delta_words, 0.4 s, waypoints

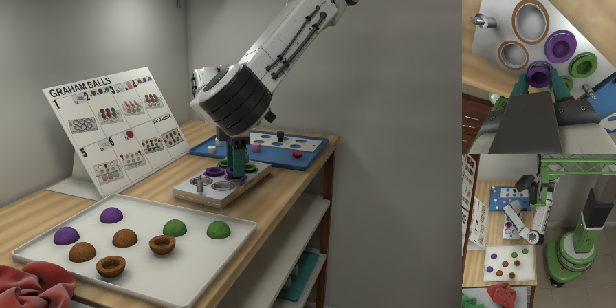R 9 394 1050, 0 100 -1, -27 1 96, 48. Base. Camera 448, 0 32 95, 100 1 0

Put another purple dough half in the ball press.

R right 1 down 14 away 3 tipaway 0 close 4 B500500500
